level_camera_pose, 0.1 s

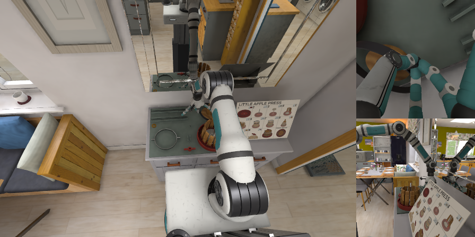R 149 936 697, 10 99 1, -6 -1 100, 3, tips 0 -7 146, 117 -38 125, 5 8 146, -6 9 146, -110 -36 130. Base. Camera 1017, 0 83 55, 100 0 0
R537734424510599501494499600003t500500500i500500500m500500500r500500500l500500500 B500500500

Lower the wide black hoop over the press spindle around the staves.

R541724425512599501494500600000t500520486i500500499m491487490r508488491l499500499
